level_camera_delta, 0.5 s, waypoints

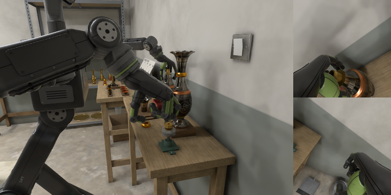R 16 189 397, 0 100 0, 100 0 7, 26, tips 17 18 106, 16 76 108, 6 44 74, -10 40 66, -21 39 59. L 123 209 1062, -1 100 -1, -96 -1 -27, 59, tips 15 -10 124, 23 -84 125, 6 -84 125, -10 -41 64, -22 -39 59. Base. Camera 429, -1 30 96, 100 2 0

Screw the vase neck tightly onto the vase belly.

R501501499500500500499t500500500i500500500m500500499r500500500l500500500 L501500499501386502501t500500500i500500500m500499500r500501502l500500500 B500500500
